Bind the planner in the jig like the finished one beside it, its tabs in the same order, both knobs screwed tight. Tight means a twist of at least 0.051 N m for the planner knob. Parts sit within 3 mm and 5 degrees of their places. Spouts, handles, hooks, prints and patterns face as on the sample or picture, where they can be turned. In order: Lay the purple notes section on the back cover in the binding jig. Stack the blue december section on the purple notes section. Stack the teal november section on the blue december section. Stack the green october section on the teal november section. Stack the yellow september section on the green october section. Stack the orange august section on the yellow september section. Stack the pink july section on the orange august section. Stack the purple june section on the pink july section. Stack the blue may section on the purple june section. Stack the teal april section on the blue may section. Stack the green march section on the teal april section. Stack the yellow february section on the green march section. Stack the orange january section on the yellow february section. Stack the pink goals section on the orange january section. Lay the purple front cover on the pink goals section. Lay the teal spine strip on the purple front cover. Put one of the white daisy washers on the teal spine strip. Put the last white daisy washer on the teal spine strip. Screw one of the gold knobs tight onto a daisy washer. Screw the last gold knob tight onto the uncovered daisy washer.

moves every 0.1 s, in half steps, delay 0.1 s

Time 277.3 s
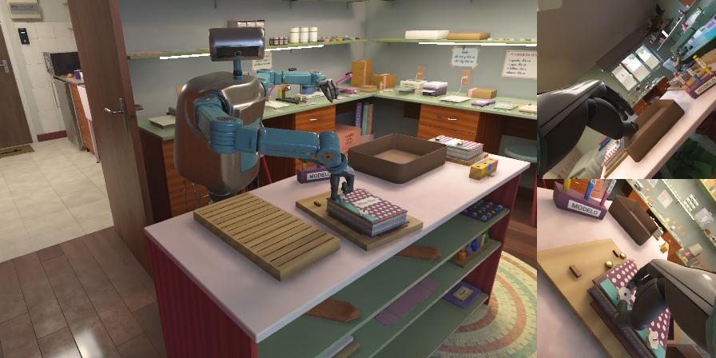C523 R557631513500600500570500571012t518527607i517565608m506544567e472573499 L581591724525574438472567569014t515468624i521439626m504439625e496569759

R500506500e500496500
R500504500e500498500
R500502500
hold
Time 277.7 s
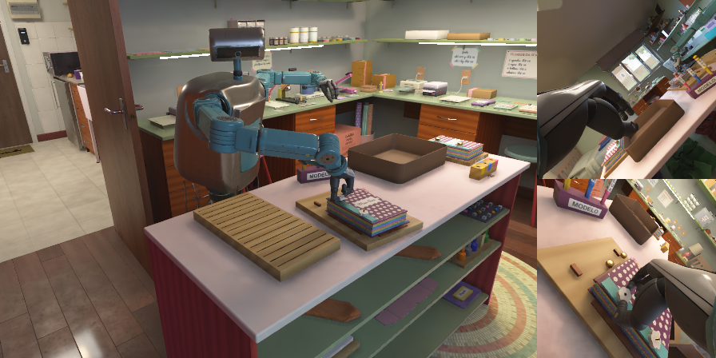C523 R557632513500600500570500571012t518527607i517565608m506544567e472573499 L581591724525574438472567569014t515468624i521439626m504439625e496569759

hold
R500502500
R500506500
R500510500
R500510500
R500508500
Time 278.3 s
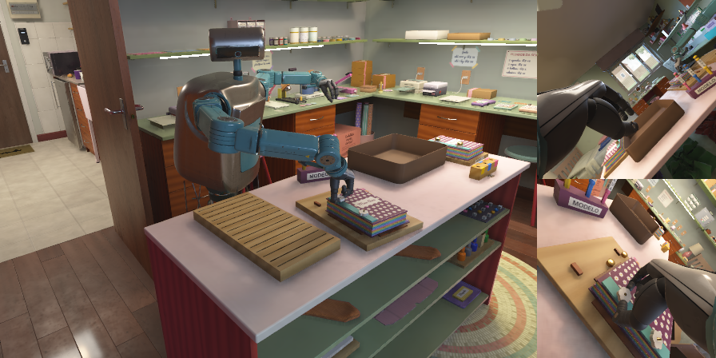C523 R557633513500600500570500571012t518527607i517565608m506544567e472573499 L581591724525574438472567569014t515468624i521439626m504439625e496569759

R500506500
hold
hold
hold
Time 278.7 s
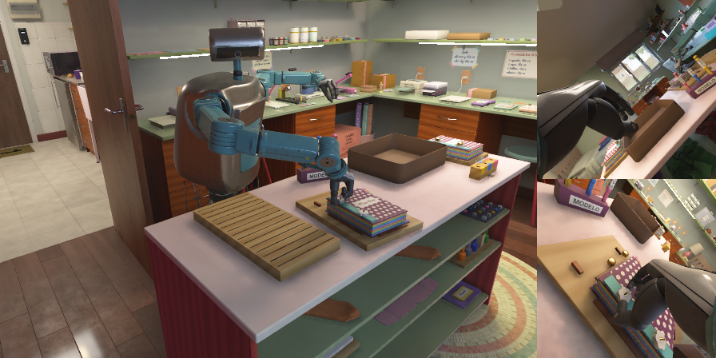C523 R557634513500600500570500571012t518527607i517565608m506544567e472574499 L581591724525574438472567569014t515468624i521439626m504439625e496569759

hold
hold
R500502500
hold
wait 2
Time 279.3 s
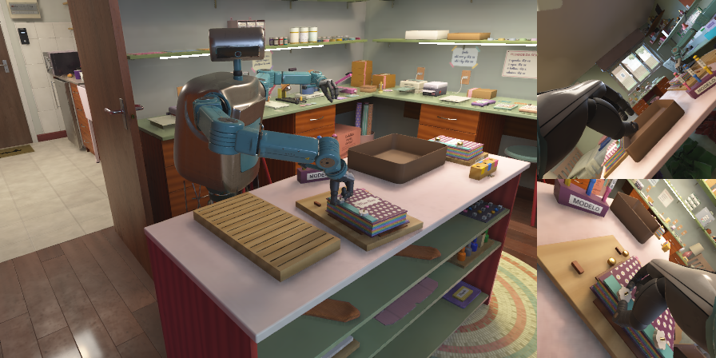C523 R557634513500600500570500571012t518527607i517565608m506544567e472574499 L581591724525574438472567569014t515468624i521439626m504439625e496569759

Ri500499500
Rt500500501i500499500
Rt500499500i500501500
Rt500498500i500502500
Rt500497500
Rt500496501i500503500
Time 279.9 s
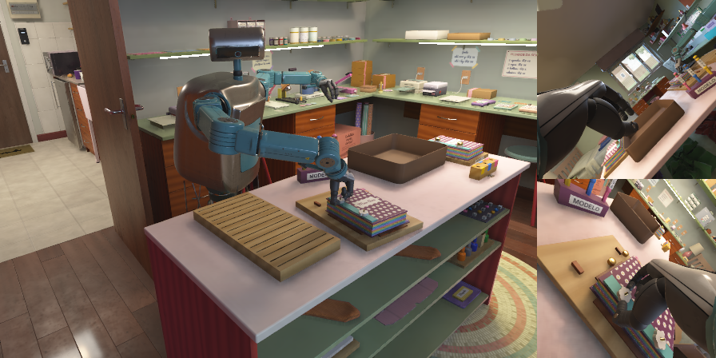C523 R557634513500600500570500571015t518526607i517567608m506544567e472574499 L581591724525574438472567569014t515468624i521439626m504439625e496569759

Rt499494500i499506499m500500503
Rt499496499m500499505
Rm500499505
Rm500500504
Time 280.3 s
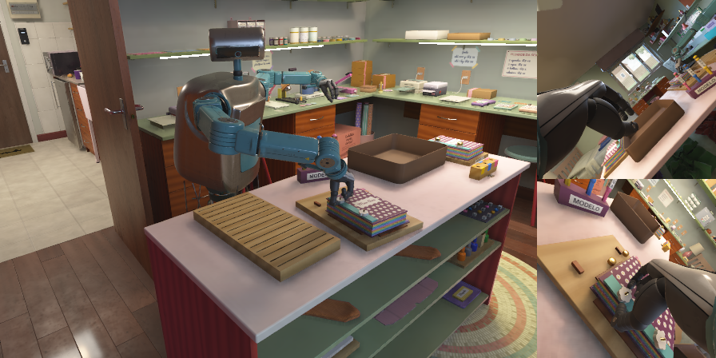C523 R557634513500600500570500571023t517520606i517573607m506543572e472574499 L581591724525574438472567569014t515468624i521439626m504439625e496569759

R500498500
hold
R500492500m500500501
R500482500
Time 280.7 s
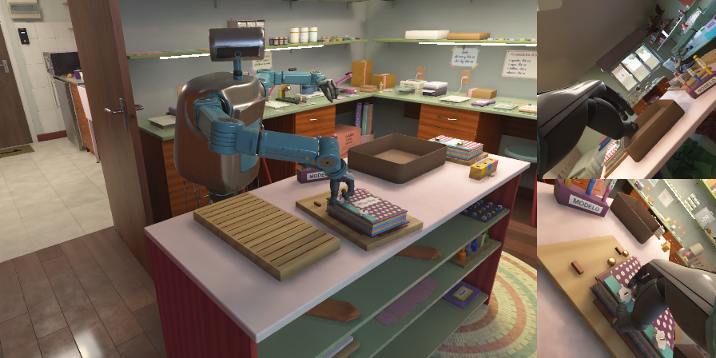C523 R557634513500600500570500571023t517520606i517573607m506544574e472574499 L581591724525574438472567569014t515468624i521439626m504439625e496569759

R500472500
R500462500
R500464500
R500474500
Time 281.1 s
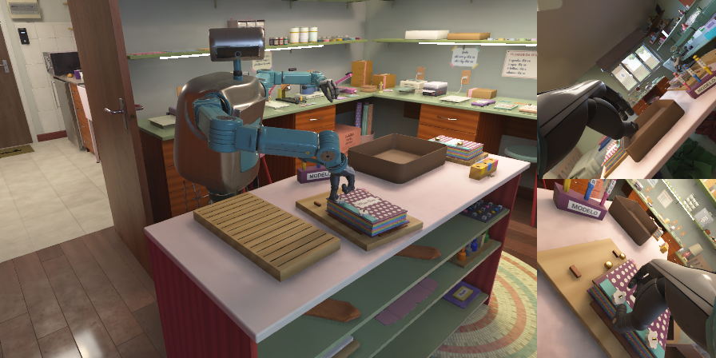C523 R557627513500600500570500571023t517520606i517573607m506544574e472571499 L581591724525574438472567569014t515468624i521439626m504439625e496569759

R500486500
hold
hold
hold
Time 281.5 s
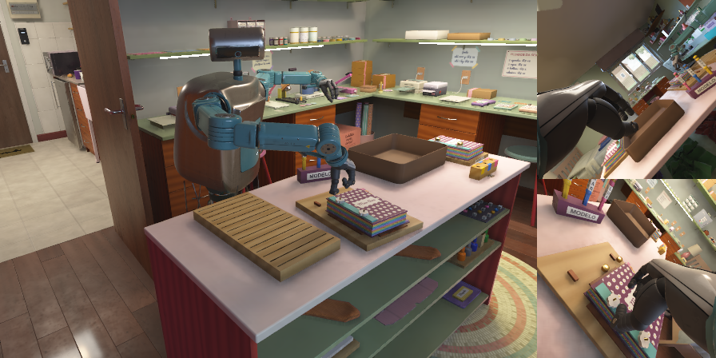C523 R557625513500600500570500571023t517520606i517573607m506544574e472571499 L581591724525574438472567569014t515468624i521439626m504439625e496569759

Rt500500502i500501503m500500501
Rt501495509i500508511m499501512
Rt502485516i501520517m498509532
Rt500474516i503526514m498538547
Rt499474509i504520507m499559539
Rt499481501i504510501m500554520
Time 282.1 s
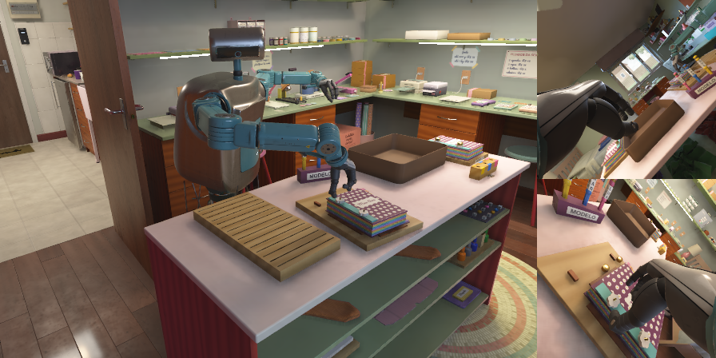C523 R557625513500600500570500571075t517497625i519600625m504574622e472571499 L581591724525574438472567569014t515468624i521439626m504439625e496569759

Rt498491499i503505499m501528503
Rm500512499
hold
Rt499508501i500498500m500497500
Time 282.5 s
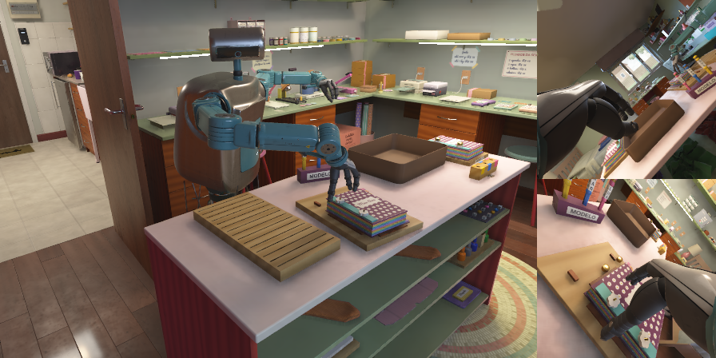C523 R557625513500600500570500571096t516488623i521603625m504604625e472571499 L581591724525574438472567569014t515468624i521439626m504439625e496569759

Rt500513501i500492500m500489500
R500498500t500515501i500490500m500488500
Rt500513500m500488500
Rt500513500i500492499m500488500
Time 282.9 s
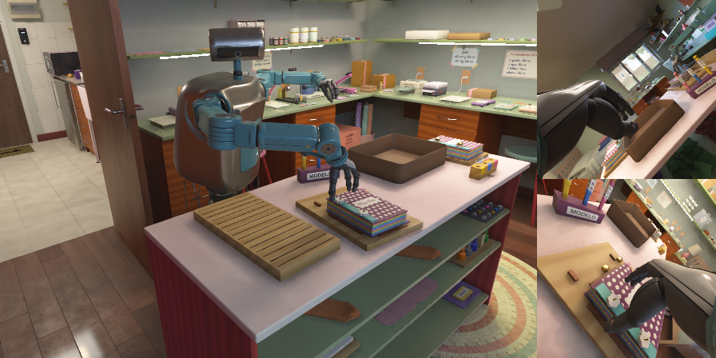C523 R557625513500600500570500571074t515503624i521592626m504593625e472571499 L581591724525574438472567569014t515468624i521439626m504439625e496569759

Rt500514500i500489500m500488500
Rt500514500i500488500m500488500
Rt500512500i500488500m500488500
Rt500508500i500488500m500488500
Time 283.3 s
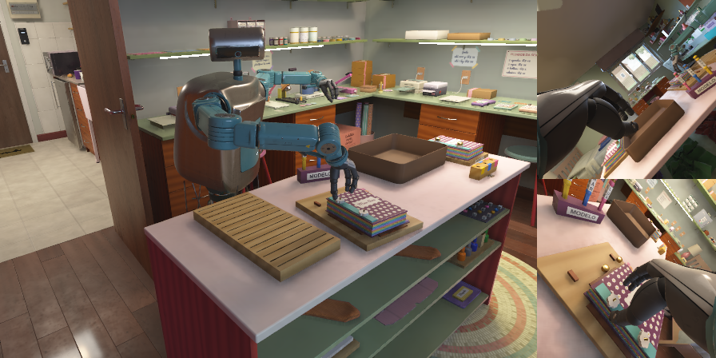C523 R557625513500600500570500571045t515519624i521580626m504579625e472571499 L581591724525574438472567569014t515468624i521439626m504439625e496569759

Rt500499500i500498500m500499500
Rt500504499i500496499m500499499
Rt500502500i500496500m500497500
Rt500502500i500496500m500497500
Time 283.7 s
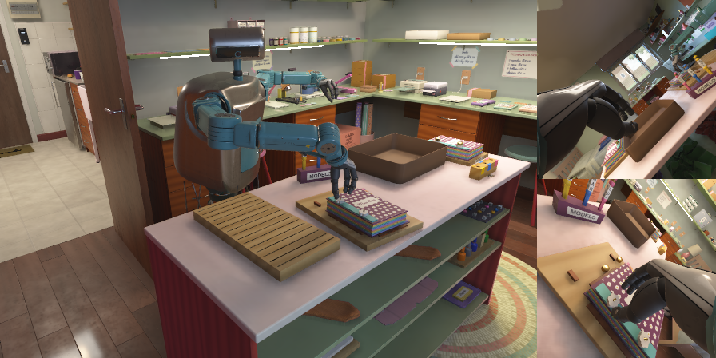C523 R557625513500600500570500571038t515522624i521574625m504575625e472571499 L581591724525574438472567569014t515468624i521439626m504439625e496569759

Rt500503500i500496500m500497500
Rt500499500i500499500m499500500
Rt500503500i500497500m500499500
Rt500499500i500501500m500501500
Rt500503500i500498500m500499500
R500498500t500499500i500501500m500499500
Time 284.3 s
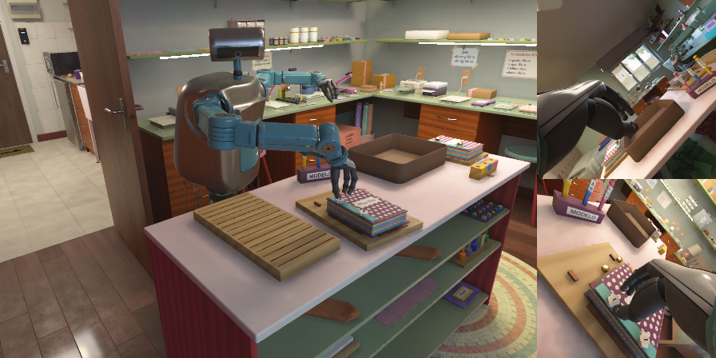C523 R557625513500600500570500571031t515524624i521570625m504572625e472571499 L581591724525574438472567569014t515468624i521439626m504439625e496569759

hold
hold
R502500505
R503500513
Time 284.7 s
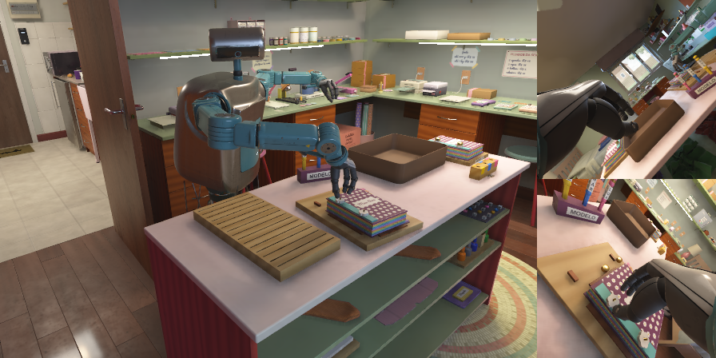C523 R557624513500600500570500571031t515524624i521570625m504570625e472571499 L581591724525574438472567569014t515468624i521439626m504439625e496569759

R505500521
R506500528
R507500535e505490503
R509500536
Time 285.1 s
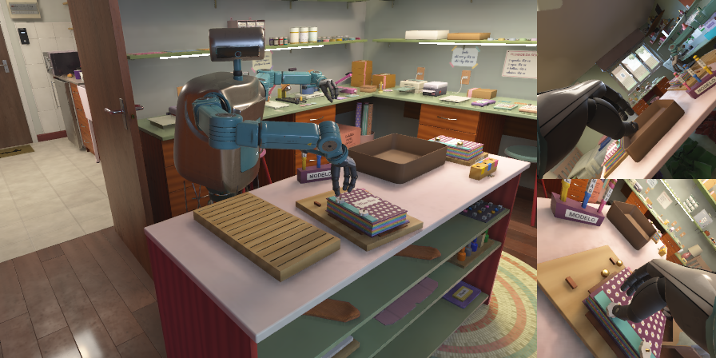C523 R558624519500600500570500571031t515524624i521570625m504570625e473570499 L581591724525574438472567569014t515468624i521439626m504439625e496569759

R508500538500498500500
R506500537
R508500538
R509500536
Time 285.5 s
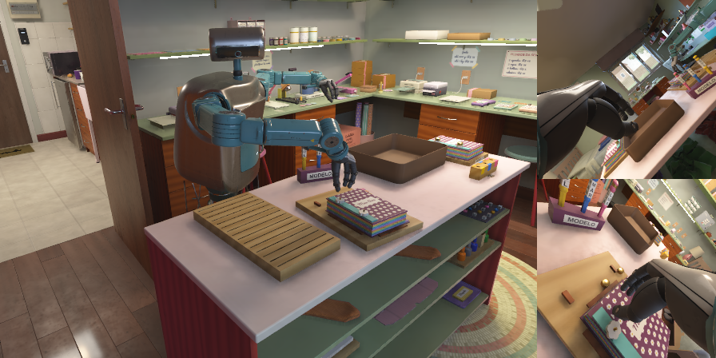C523 R560624527500600500569500572031t515524624i521570625m504570625e475569500 L581591724525574438472567569014t515468624i521439626m504439625e496569759

R509500536
R506500537
R506500537500498500500
R508500538e512492506
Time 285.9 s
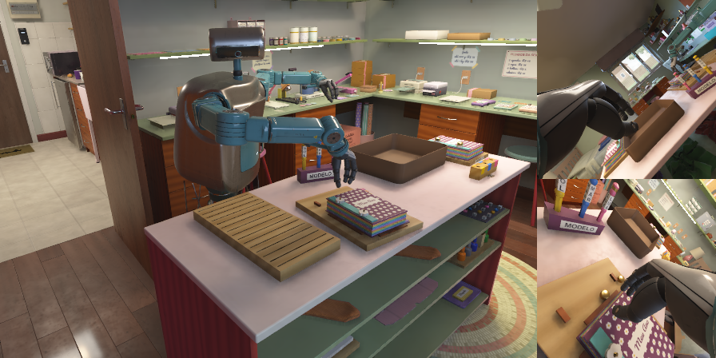C523 R561624535500600500569500572031t515524624i521570625m504570625e477568501 L581591724525574438472567569014t515468624i521439626m504439625e496569759

R508504533e512490506
R506510528
R504524518
R502538510
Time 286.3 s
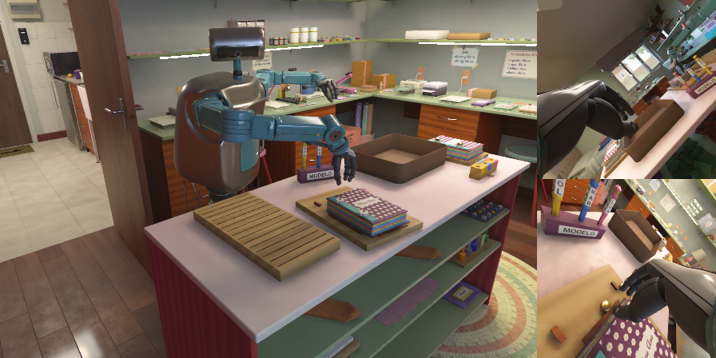C523 R563628541500600500569500573031t515524624i521570625m504570625e480568502 L581591724525574438472567569014t515468624i521439626m504439625e496569759

R502548505
R501550503
R500538500
R498522499
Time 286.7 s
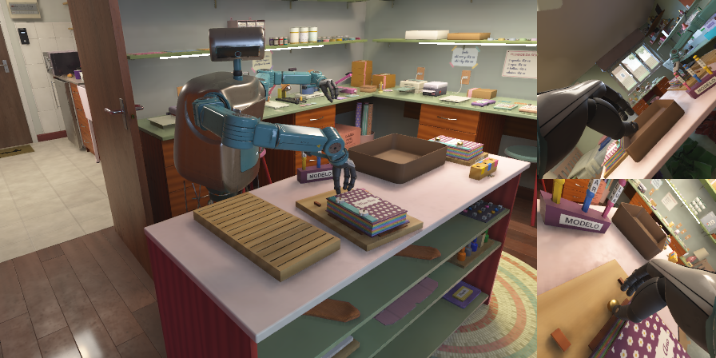C523 R563637542500600500569500573031t515524624i521570625m504570625e482573503 L581591724525574438472567569014t515468624i521439626m504439625e496569759

R500510500
R501504498
hold
R500502500
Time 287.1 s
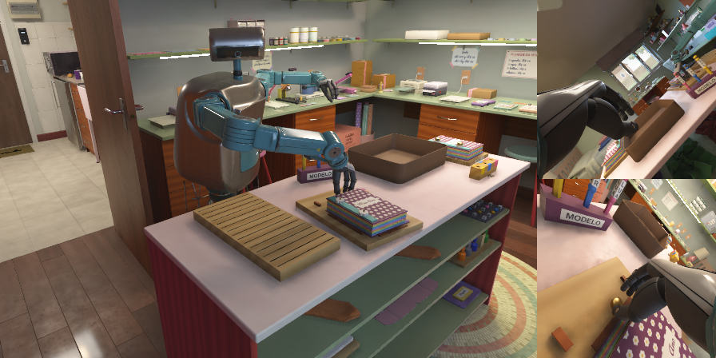C523 R563638542500600500569500573031t515524624i521570625m504570625e482573503 L581591724525574438472567569014t515468624i521439626m504439625e496569759

hold
hold
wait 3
R500504500
R500508500
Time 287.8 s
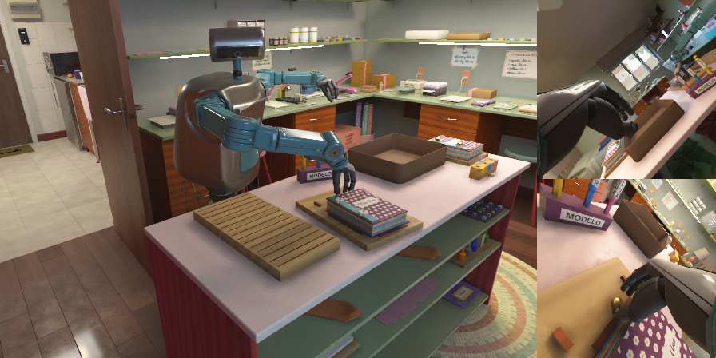C523 R563639542500600500569500573031t515524624i521570625m504570625e482574503 L581591724525574438472567569014t515468624i521439626m504439625e496569759

R500514500
R500518500
R501516498
R501510498
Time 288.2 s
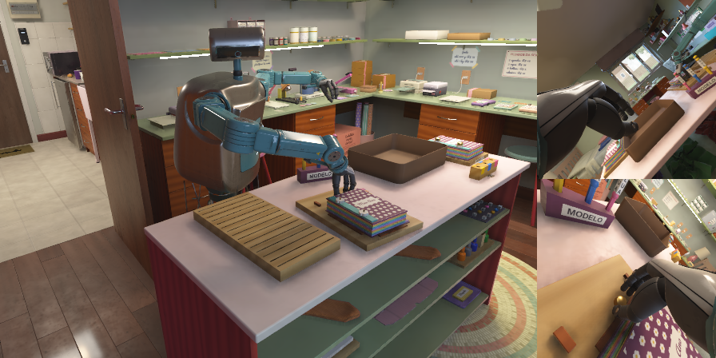C523 R563642541500600500569500573031t515524624i521570625m504570625e482575503 L581591724525574438472567569014t515468624i521439626m504439625e496569759

R500506500
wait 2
Rt500505500i500495500m500495500
hold
Rm500495500
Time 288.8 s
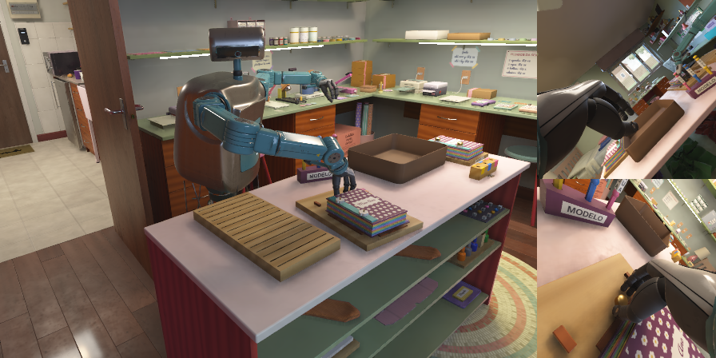C523 R563642541500600500569500573029t515525624i521569626m504568625e482575503 L581591724525574438472567569014t515468624i521439626m504439625e496569759

Rt500505500i500494500m500495500
Ri500494500m500495500
Rt500505500i500494500m500495500
Rt500499500i500492499m500500499
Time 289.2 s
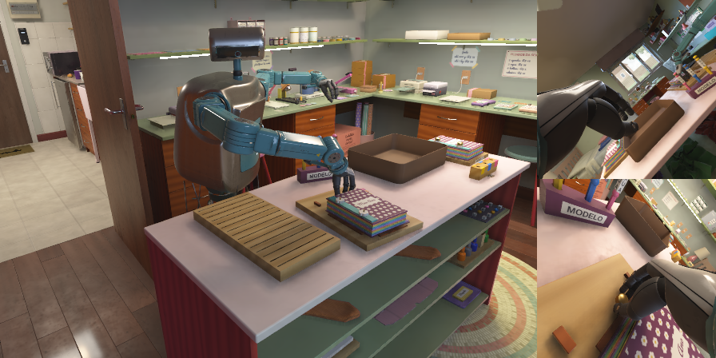C523 R563642542501600500569499573020t515529625i521565626m504563626e482575503 L581591724525574438472567569014t515468624i521439626m504439625e496569759

Rt500499500i500492499
Rt500502499i500497499m500499499
Rt500508499i500496499m500497500
Rt501512497i499494498m500496500
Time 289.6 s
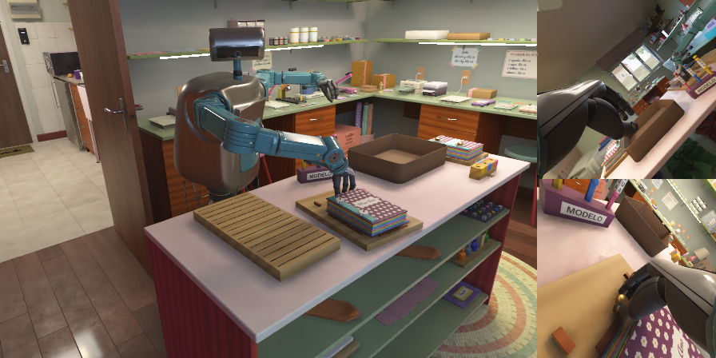C523 R563642542501600500569499573019t515528625i521561626m504563625e482576503 L581591724525574438472567569014t515468624i521439626m504439625e496569759

Rt501514496i499492497m500495499
R498498499
R498490499t501511497i500491497
R500472500t500509498i500493498e498480499
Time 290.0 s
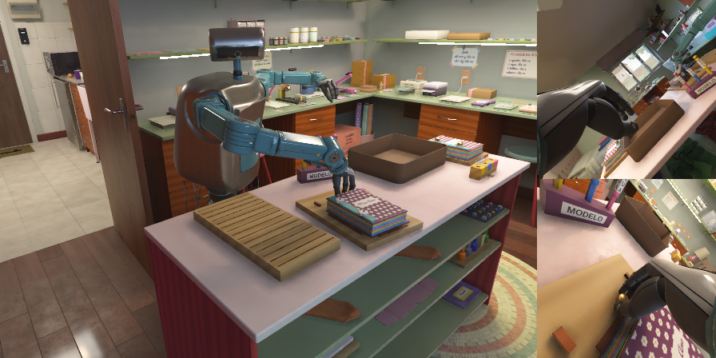C523 R563642542500600500569500573016t516531624i521561626m504562626e482575503 L581591724525574438472567569014t515468624i521439626m504439625e496569759

R500452500t500508498i500495498e496472498
R500438500e495470497
R501432498i499495499e495474497
R500436491500502500500e488474496
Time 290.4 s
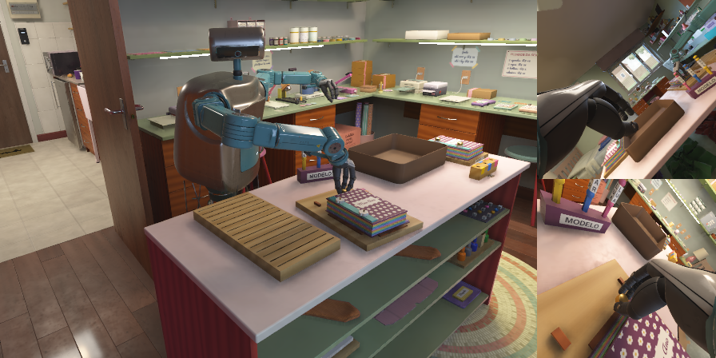C523 R563631541500600500569500573016t515530624i522560625m504562625e481569502 L581591724525574438472567569014t515468624i521439626m504439625e496569759

R496448478500506500500e485480495
R491464460500514500500e478486491
R488484440502520501500e464494486
R488494427500524500500e464498486
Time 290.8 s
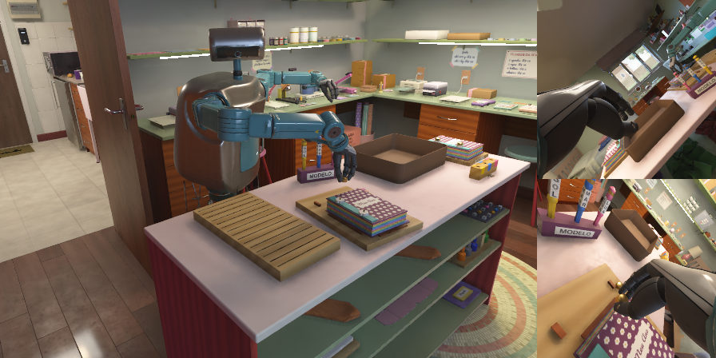C523 R562621535500600500574500567016t515530624i521561626m504562625e475566500 L581591724525574438472567569014t515468624i521439626m504439625e496569759

R487500419500526500500e462500487
R486500421500526500500
R487500428500524500500
R490500445500518500500
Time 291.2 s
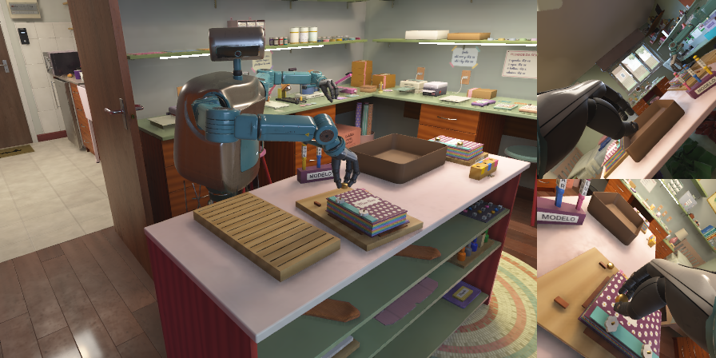C523 R559621518500600501585499552016t515530624i521561626m504562625e468566498 L581591724525574438472567569014t515468624i521439626m504439625e496569759

R493500465500512500500
R496500482
R499500493497504501500
hold
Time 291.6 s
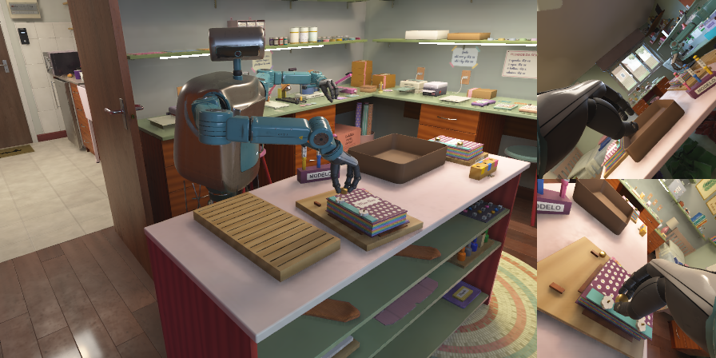C523 R557621511500600501589499545016t515530624i521561626m504562625e466567497 L581591724525574438472567569014t515468624i521439626m504439625e496569759

R501500498500500500500
hold
hold
hold
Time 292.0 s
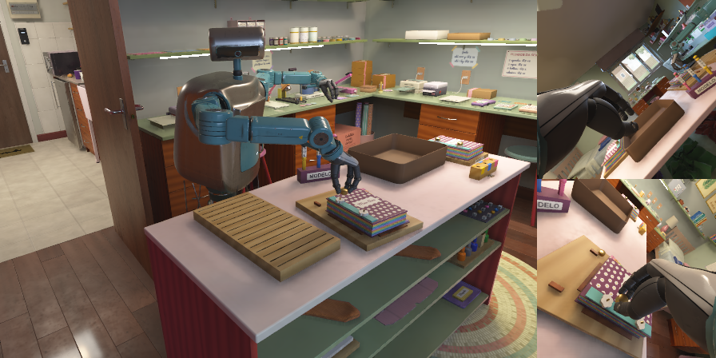C523 R558621511500600500589500545016t515530624i521561626m504562625e466567497 L581591724525574438472567569014t515468624i521439626m504439625e496569759

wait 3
R497502505
R495506509
R493510514
R491514518
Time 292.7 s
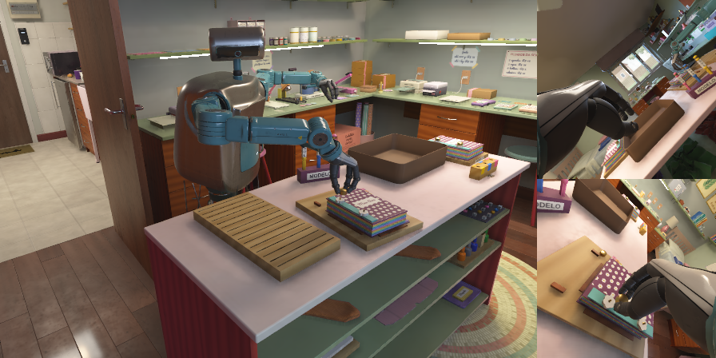C523 R557622513500600500589500545016t515530624i521561626m504562625e465567497 L581591724525574438472567569014t515468624i521439626m504439625e496569759

R492516512
R495516506
R499514502
R500510500
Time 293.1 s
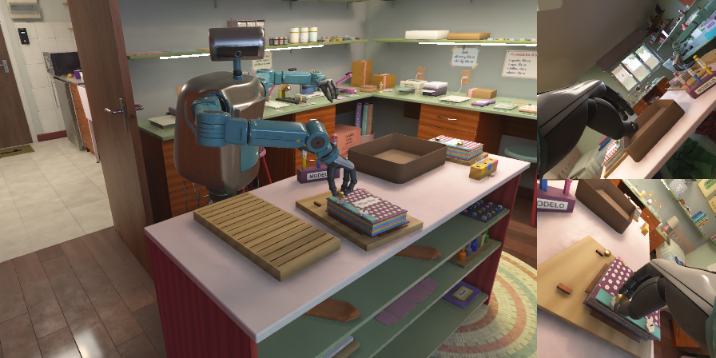C523 R555625515500600500589500545016t515530624i521561626m504562625e464568497 L581591724525574438472567569014t515468624i521439626m504439625e496569759

R500506500
R500506500
R500506500
R500506500500502500500
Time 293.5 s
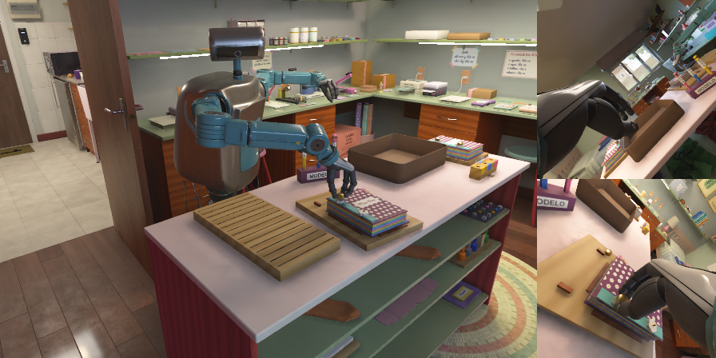C523 R556627515500600500589500545016t515530624i521561626m504562625e464569497 L581591724525574438472567569014t515468624i521439626m504439625e496569759

R500504500500510500500m501495497
R500502500500520500500
R502502501500540500500e487486498
R502504501500558500500t500510497m500494498
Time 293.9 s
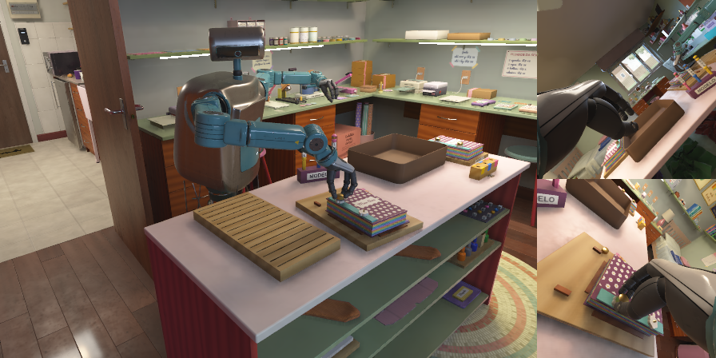C523 R556627515500600500596500530016t515530624i521560626m504562625e463567497 L581591724525574438472567569014t515468624i521439626m504439625e496569759

R502502501500568500500t500512497i500494498
R502502501500572500500
R502502501500572500500e520488505
R503502499500568500500t500511497
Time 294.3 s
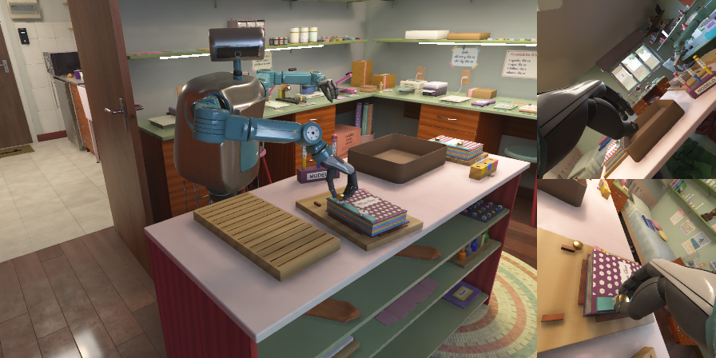C523 R556627515500600500598500479016t515530624i522560626m504562625e464564497 L581591724525574438472567569014t515468624i521439626m504439625e496569759

R503502499500552500500
R500502500500534500500
R500502500500516500500
R500502500500506500500
